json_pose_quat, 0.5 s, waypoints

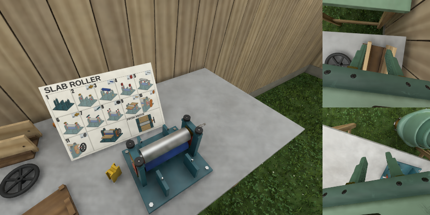R 325 -418 304, 1 1 -100, -83 55 0, 43. L 511 621 173, -9 33 -94, 96 27 0, 43. Base. Head -6 43. Camera 155 -8 563, 73 -7 -68, -10 -100 0
{"right": {"position": [0.325, -0.418, 0.304], "rotation": [0.007, -0.473, 0.881, 0.001], "gripper": 0.043}, "left": {"position": [0.511, 0.621, 0.173], "rotation": [0.137, -0.595, -0.785, -0.105], "gripper": 0.043}, "base": [0.000, 0.000, 0.000], "head": [-0.097, 0.752]}

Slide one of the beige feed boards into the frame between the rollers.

{"right": {"position": [0.324, -0.418, 0.304]}, "left": {"position": [0.510, 0.621, 0.174]}, "base": [0.057, -0.049, 0.000]}
